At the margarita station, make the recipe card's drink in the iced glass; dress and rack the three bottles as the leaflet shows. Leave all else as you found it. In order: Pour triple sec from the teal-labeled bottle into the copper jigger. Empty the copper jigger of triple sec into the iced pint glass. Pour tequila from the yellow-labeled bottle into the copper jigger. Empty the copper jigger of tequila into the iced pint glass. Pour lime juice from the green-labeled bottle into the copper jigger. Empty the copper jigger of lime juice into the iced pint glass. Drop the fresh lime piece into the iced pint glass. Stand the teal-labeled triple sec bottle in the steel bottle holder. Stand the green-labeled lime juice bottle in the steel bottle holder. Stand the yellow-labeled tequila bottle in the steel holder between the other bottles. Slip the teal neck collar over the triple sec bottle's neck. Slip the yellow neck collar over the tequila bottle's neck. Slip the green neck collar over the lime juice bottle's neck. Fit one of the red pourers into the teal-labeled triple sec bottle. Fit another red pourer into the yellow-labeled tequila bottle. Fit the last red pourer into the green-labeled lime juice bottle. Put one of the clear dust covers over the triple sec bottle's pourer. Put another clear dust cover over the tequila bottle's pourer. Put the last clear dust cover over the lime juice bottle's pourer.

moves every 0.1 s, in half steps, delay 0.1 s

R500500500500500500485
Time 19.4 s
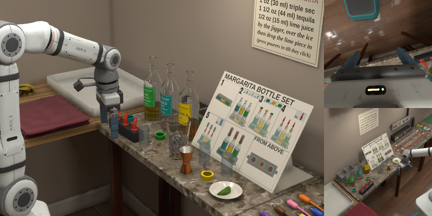C523 R459667611501600499465501594110e404578544

R502496502498496498500
R505492503493488495500
R507484505488476491500
R512476508482466486500
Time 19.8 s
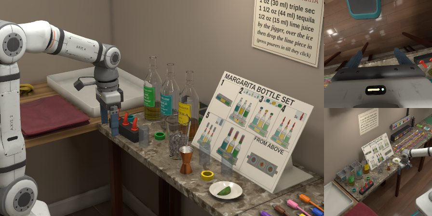C523 R460666611503600496460505591095e405578544

R514468509477456481500
R519464512473452480500
R520462514473452480500
R520462514471452480500
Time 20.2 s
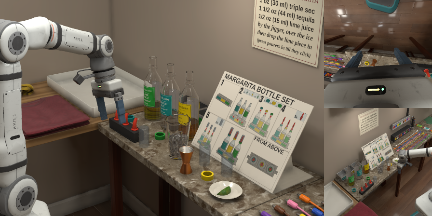C523 R463660613519597483436525573095e406578547

R520462516470452478500
R520462516470452478500
R520460518470452478500
R520458518468454478500
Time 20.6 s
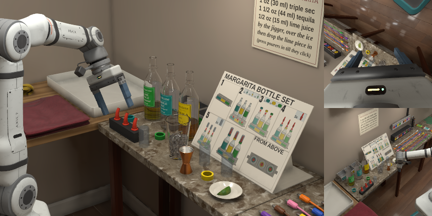C523 R467652617540588474422548540095e406579550

R519458520468454478500
R519458522467454479500
R519456522467454479500
R520456524466456477500
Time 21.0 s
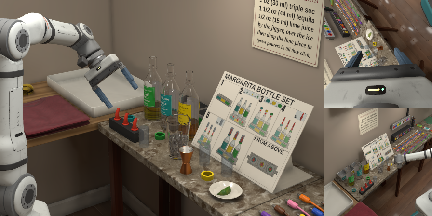C523 R471643621562574472424564501095e406579553

R518456525468458478500
R516458523469460480500
R513466520474466483500
R509476514481476488500
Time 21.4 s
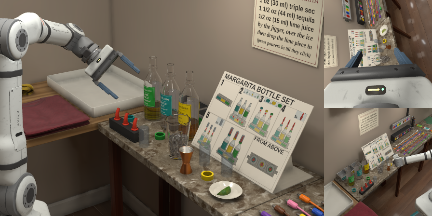C523 R475634626579558477438570465095e405579553

R504486509490488492500
hold
hold
R502500498500500500500
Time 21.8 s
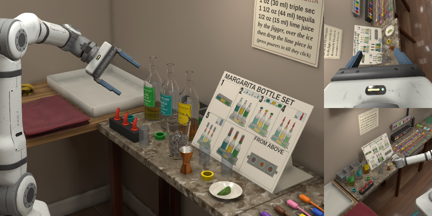C523 R475632628583552480445571456095e404579553

hold
R502504510496496501500
R506510525492488500500
R513520550485478499500
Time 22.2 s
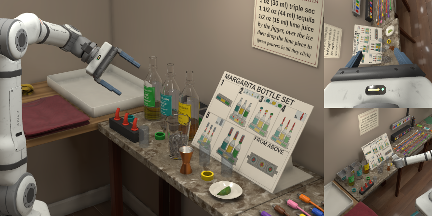C523 R476632628583552480445570455095e404579553

R519530576477466499500
R524538595471458498500
R524542605469452497500
R524542607469450497500
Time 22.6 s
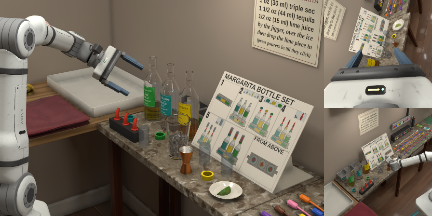C523 R480638645587549493460560431095e407581562

R524544607469450497500
R524544607468450495500
R522544608468450495500
R520544608468448495500
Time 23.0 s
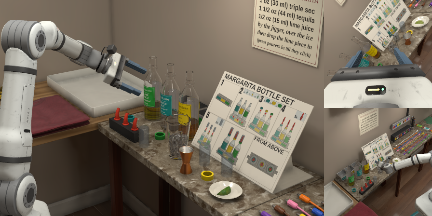C523 R485647666587547512489542410095e410585575

R520546608470448494500
R520546606470448493500
R520546606471448490500
R519546602473450490500
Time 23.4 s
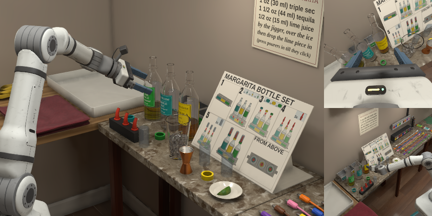C523 R489657688582549531524520405095e415592587

R515544595475452489500
R511534577481460490500
R508522555488472492500
R505510532493484497500
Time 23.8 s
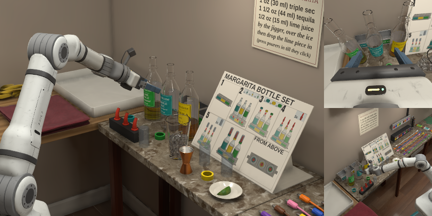C523 R492665706574550546552502415095e420600598

hold
R500500502500498500500
hold
hold
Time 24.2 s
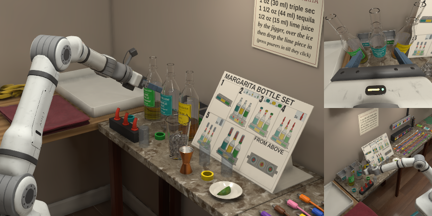C523 R492666709572550548556500417095e422602600

R502502500
R510512506
R522528514
R536550525
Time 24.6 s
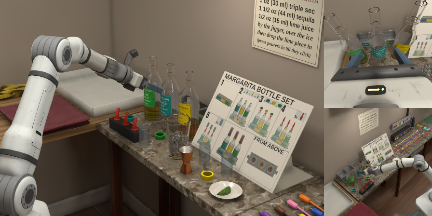C523 R494667709572550548556500417095e422602600

R546560531
R550556532
R548544532
R548536532
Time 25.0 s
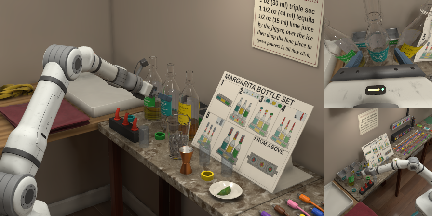C523 R503679716572550548556500417095e428611608

R546534533
R541528528
R531520520
R517510511
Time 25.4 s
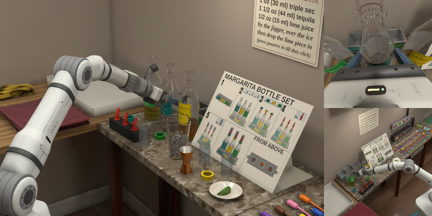C523 R512685722572550548556500417095e434621614

R505504505
hold
R500498500500500500460
R500500500500500500460
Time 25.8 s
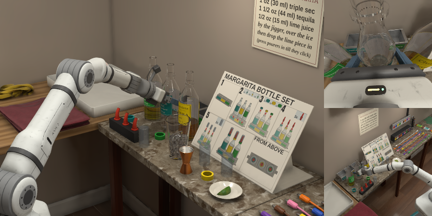C523 R513686723572550548556500417095e435624616

R500500500500500500460
R500500500500500500460
R500498500500500500460
R500498500500500500490
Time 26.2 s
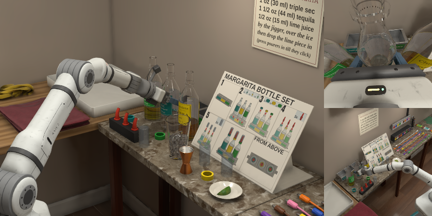C523 R513686723572550548556500417078e435624616

R500498500500500500490
R500498500500500500490
hold
hold
